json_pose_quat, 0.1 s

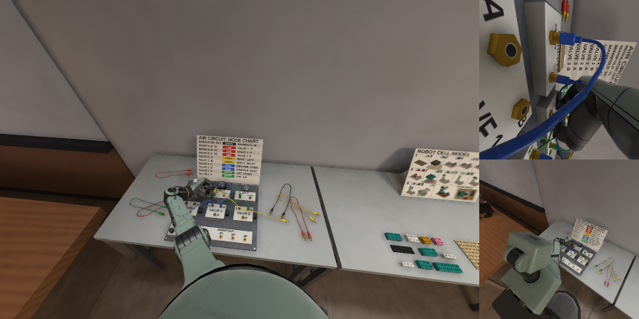R 680 181 56, 3 -84 -53, 100 4 0, 0, tips 18 41 128, 24 67 132, 8 54 76, -14 51 68. Base. Head 3 44. Camera 111 4 889, 72 4 -70, 5 -100 0
{"arm": {"position": [0.680, 0.181, 0.056], "rotation": [0.347, 0.607, 0.631, -0.335], "gripper": 0.000, "thumb": [0.018, 0.041, 0.128], "index": [0.024, 0.067, 0.132], "middle": [0.008, 0.054, 0.076], "ring": [-0.014, 0.051, 0.068]}, "base": [0.000, 0.000, 0.000], "head": [0.053, 0.769]}

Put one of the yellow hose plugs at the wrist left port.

{"arm": {"position": [0.679, 0.180, 0.055], "rotation": [0.349, 0.604, 0.631, -0.339], "index": [0.024, 0.068, 0.132], "middle": [0.008, 0.055, 0.077]}}
